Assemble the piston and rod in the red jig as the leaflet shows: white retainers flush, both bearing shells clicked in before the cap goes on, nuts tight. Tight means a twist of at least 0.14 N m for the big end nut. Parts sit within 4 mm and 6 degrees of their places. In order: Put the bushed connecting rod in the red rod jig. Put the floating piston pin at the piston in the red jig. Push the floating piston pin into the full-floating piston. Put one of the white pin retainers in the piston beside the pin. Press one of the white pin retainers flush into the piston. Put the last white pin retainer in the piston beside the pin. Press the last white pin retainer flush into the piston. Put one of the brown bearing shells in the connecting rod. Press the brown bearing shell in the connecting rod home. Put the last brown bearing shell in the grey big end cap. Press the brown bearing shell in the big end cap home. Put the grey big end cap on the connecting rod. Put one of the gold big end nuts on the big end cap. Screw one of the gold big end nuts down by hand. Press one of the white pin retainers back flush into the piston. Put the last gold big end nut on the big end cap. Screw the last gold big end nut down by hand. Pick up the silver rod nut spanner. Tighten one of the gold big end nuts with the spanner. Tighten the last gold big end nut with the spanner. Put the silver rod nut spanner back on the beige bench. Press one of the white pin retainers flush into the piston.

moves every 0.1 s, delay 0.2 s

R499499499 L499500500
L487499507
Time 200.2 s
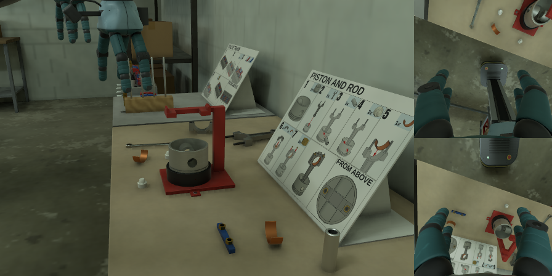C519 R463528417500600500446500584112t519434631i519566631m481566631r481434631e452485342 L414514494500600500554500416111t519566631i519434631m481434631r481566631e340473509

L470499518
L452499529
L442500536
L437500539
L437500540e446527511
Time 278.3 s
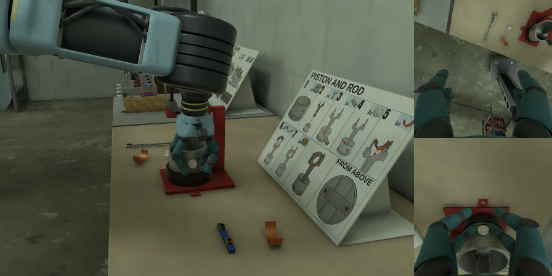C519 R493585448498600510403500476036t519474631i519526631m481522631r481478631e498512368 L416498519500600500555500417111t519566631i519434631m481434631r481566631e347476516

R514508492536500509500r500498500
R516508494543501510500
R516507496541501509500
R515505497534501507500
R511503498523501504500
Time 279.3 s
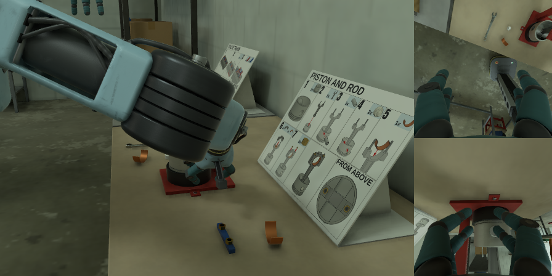C519 R500588446484575564403500476036t519474631i519526631m481526631r481474631e494522339 L416498519500600500555500417111t519566631i519434631m481434631r481566631e347476516

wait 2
R499500501
R499500503
R498499504
R498499505
R498499506
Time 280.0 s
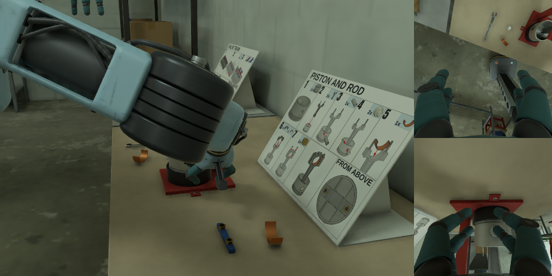C519 R500588446484574565403500476036t519474631i519526631m481526631r481474631e494522339 L416498519500600500555500417111t519566631i519434631m481434631r481566631e347476516

R498499506e502499507
R498499506e502498507
R498499505
R497500505
R497500505
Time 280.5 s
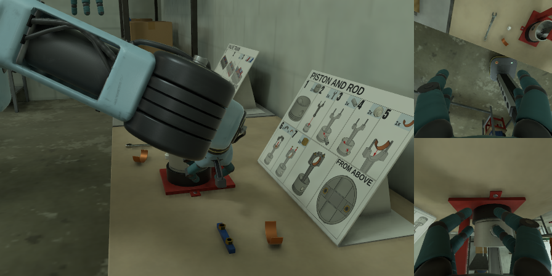C519 R500588449484574565403500476036t519474631i519526631m481526631r481474631e495522342 L416498519500600500555500417111t519566631i519434631m481434631r481566631e347475516

R498500504
hold
hold
hold
R500498496t500499500i500501500m500501500r500499500
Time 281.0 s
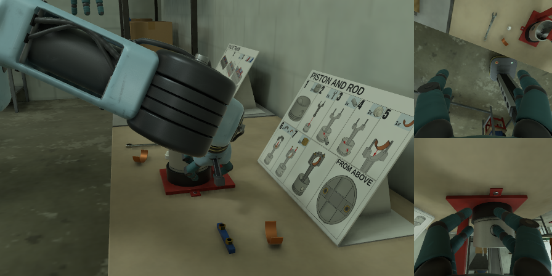C519 R499588450484574565403500476036t519474631i519526631m481526631r481474631e495522343 L416498519500600500555500417111t519566631i519434631m481434631r481566631e347475516

R501495491
R503488483
R504479478
R504459480
R502440487
R501425494500500500500
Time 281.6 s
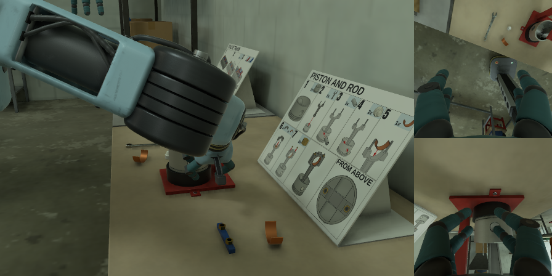C519 R501584446484574565403500476037t519473631i519527631m481527631r481473631e494519337 L416498519500600500555500417111t519566631i519434631m481434631r481566631e347475516

R499418498500501500500e505469489
R497415498499507500500e504467489
R495415497499515500500e503466490
R491419494497529500500
R487426492495542501500
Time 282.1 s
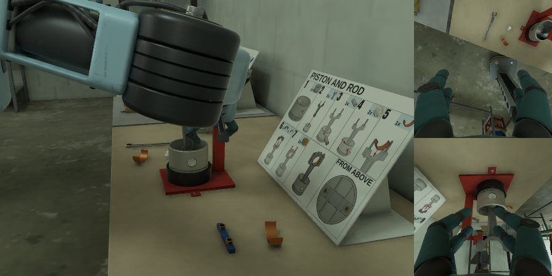C519 R501556444487575565402501480038t519473631i519527631m481527631r481473631e496507331 L416498519500600500555500417111t519566631i519434631m481434631r481566631e347476516

R485436491495553501500
R486445491495559501500
R487453491496562501500
R488457492497561502500
R489463493498554502500
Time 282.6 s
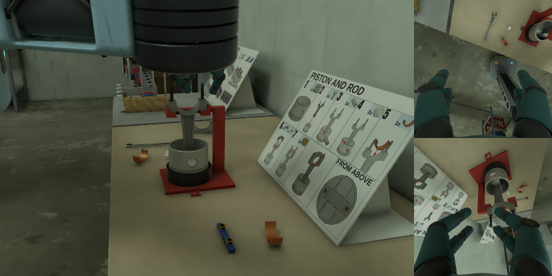C519 R497530440523579556407500537038t519473631i519527631m481527631r481473631e498496336 L416498518500600500555500417111t519566631i519434631m481434631r481566631e347476516

R490471494498544501500e505474550
R493481495498529500500
R496489496499516500500
hold
hold
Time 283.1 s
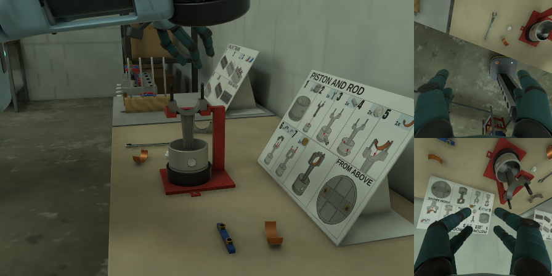C519 R494519438548582531445500584038t519473631i519527631m481527631r481473631e500488353 L416498519500600500555500417111t519566631i519434631m481434631r481566631e347475516

hold
hold
R499500499 B500500501
B504502508
B511506522
